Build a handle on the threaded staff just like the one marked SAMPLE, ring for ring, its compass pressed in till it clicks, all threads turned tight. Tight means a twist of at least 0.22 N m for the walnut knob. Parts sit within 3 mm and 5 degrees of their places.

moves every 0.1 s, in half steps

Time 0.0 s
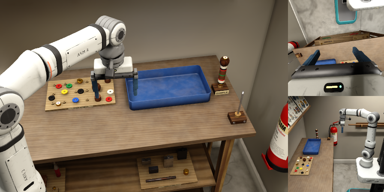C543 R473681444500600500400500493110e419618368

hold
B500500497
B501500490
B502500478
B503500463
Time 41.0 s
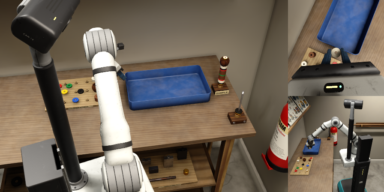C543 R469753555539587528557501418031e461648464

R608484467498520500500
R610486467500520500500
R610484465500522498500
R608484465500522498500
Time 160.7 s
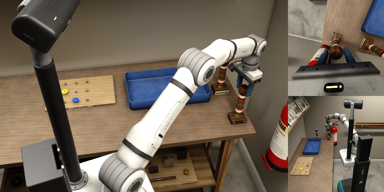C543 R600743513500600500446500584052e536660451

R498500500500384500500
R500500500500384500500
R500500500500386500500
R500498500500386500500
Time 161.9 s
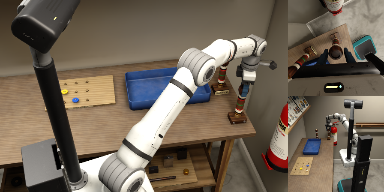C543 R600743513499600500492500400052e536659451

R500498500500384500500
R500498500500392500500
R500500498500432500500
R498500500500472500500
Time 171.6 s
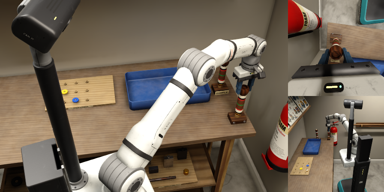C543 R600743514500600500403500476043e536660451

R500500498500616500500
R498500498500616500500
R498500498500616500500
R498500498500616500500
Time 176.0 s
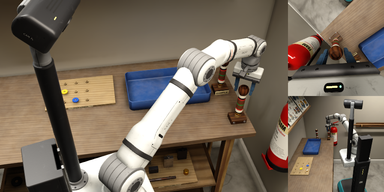C543 R600744513499600500407499538052e536660451

R500498500500384498500
R500500500500384498500
R498500500500384500500
R500500500500384500500
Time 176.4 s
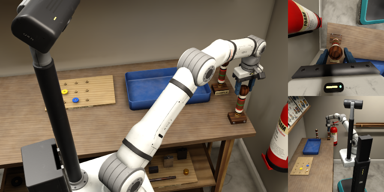C543 R600744513500600500410500456052e536660451

R500498500500384500500
R500498500500384500500
R500500500500384500500
R500500500500384500500
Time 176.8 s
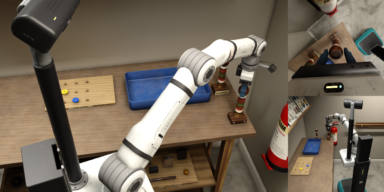C543 R600744513500600500462500407052e536660451

R500500500500384500500
R498500500500386500500
R498500498500392500500
R500500498502430500500
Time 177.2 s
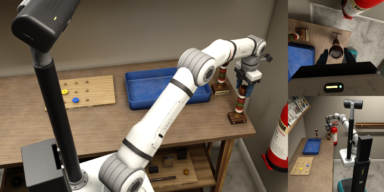C543 R600744513500600500548500412052e536660451

hold
R500498500500496500500
R500498502500500500460
R500500502500500500460
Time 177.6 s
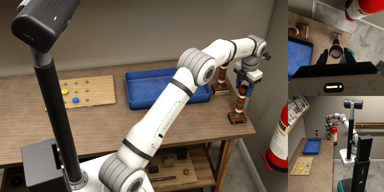C543 R600744514500600500552500415052e536660451

R500500498500500500460
R500500498500500500460
R498498500500500500490
R498498500500502500490
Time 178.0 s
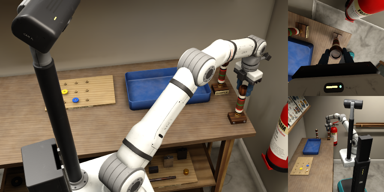C543 R600744513500600500552500415044e536660451

R498498500500508500490
R498500500500542500500
R498500500500582500500
R498500500500604500500
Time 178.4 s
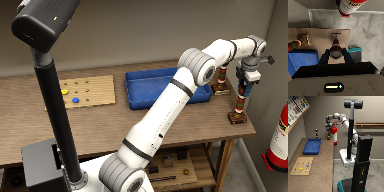C543 R600744513500600500515500401044e536660451

R498500500500608500500
R498500498500608500500
R498500498500608500500
R498500498500606500500
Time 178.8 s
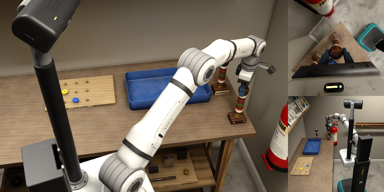C543 R600744514500600500442500419044e536659451

R498500498500606502500
R498500498500608502500
R498500498500608500500
R498500498500608500500
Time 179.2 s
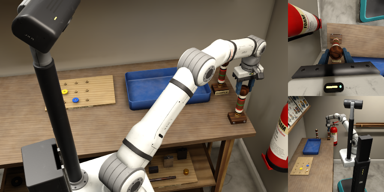C543 R600744514500600500404500473044e536660451

R498500498500608500500
R498500498500608500500
R498500498500608502500
R498500498500608502500
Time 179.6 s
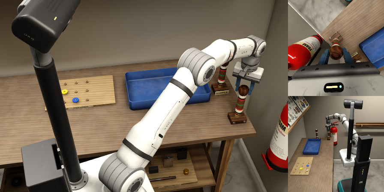C543 R601744514500600500417500556044e536659451

R498500498500608502500
R498500498500608502500
R498500498500608502500
R498500498500606502500
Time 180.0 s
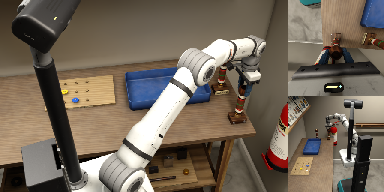C543 R601744514500600500480500598044e536660451

R498500498500606502500
R498500498500608500500
R498500498500606500500
R498500498500596500500
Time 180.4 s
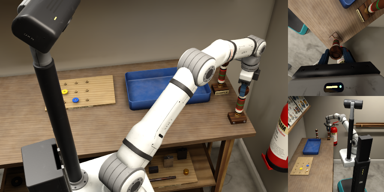C543 R601744513500600500545500589044e536660451

R498500500500584500500
R498500500502572500500
R498500500502562500500
R500500498500552500500
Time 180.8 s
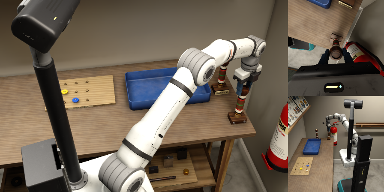C543 R600744514500600500586500550043e536660451

R500500498498542502500
R500500498500528502500
R498500498500512500500
hold
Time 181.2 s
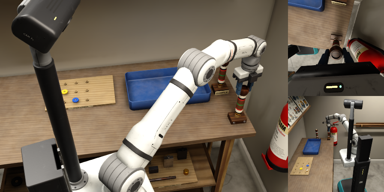C543 R600744514500600500593500537044e536660451

hold
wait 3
R500500498500502500510
hold
hold
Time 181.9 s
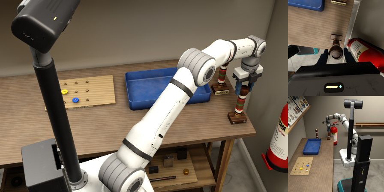C543 R600744513500600500593500536054e536660451

hold
hold
hold
R498484500
R498466500
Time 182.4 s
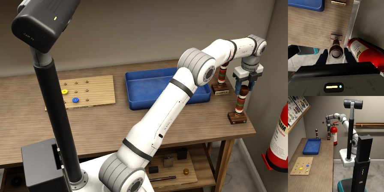C543 R600742514500600500593500536054e536660451

R494442501500498500500
R484432500500496500480
R450448506500492500500
R414478509500488500500
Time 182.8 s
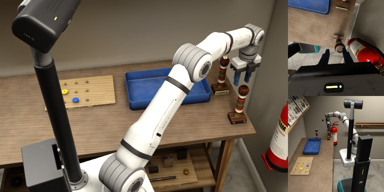C543 R596732514500600500592500539042e531654449

R393502512500486500500
R389514513500484500500
R391518513500482500500
R389520515500482500500
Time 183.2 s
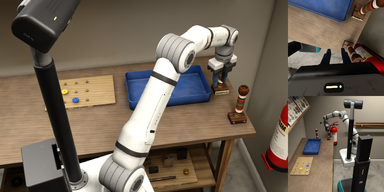C543 R574734517500600500587500549034e519644448

R389518515500482502500
R389518513500480502500
R389518513500478500500
R389518513500478500500
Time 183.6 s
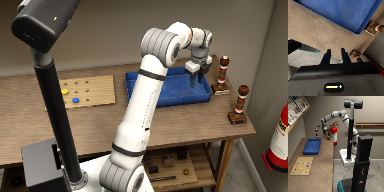C543 R547738520501600500578499563034e508638447

R389518515498478502500
R391520513498478502500
R389520515500478500500
R387518513500476500500
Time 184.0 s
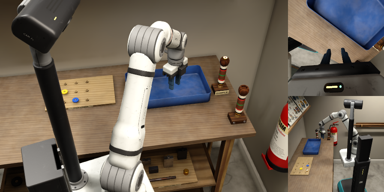C543 R524742523501600500567500574034e498636448

R389518513500476502500
R391518513500476502500
R391518515500476502500
R389518513500476500500
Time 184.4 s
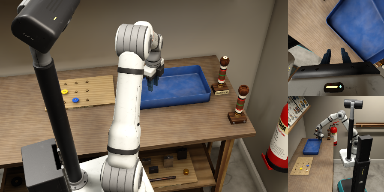C543 R501746526500600500553500585034e488635450

R389520515500476500500
R389520513500474502500
R389518513500474502500
R389518513500476500500
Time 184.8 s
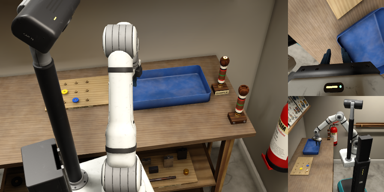C543 R478750529500600500536500593034e479636453

R389518513500476500500
R389520515500476502500
R389520515500476502500
R389518513500478502500
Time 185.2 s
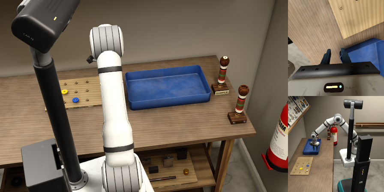C543 R455754532500600500520500598034e468640457

R389518513500478500500
R389518513500478500500
R389520513500478502500
R389518513500480502500
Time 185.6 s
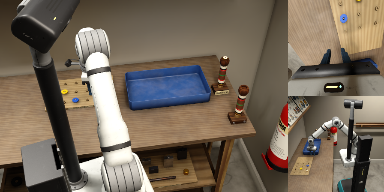C543 R432758535500600499504501600034e456646461

R391518513500480502500
R389518513502480502500
R389520513502482500500
R391520513500484500500
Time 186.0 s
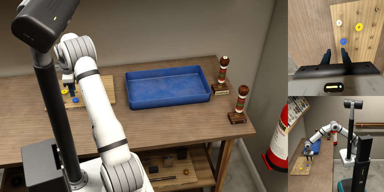C543 R412762537501600500492500600034e444654465

R395526512500484502500
R405532513500486502500
R429548509500490502500
R457560507500494500500
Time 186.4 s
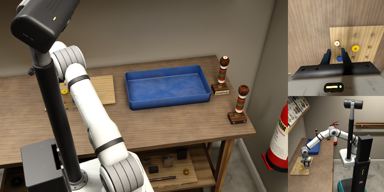C543 R391771540500600500482500598034e433666469

R482558503
R494542501
R500520500
R500506500
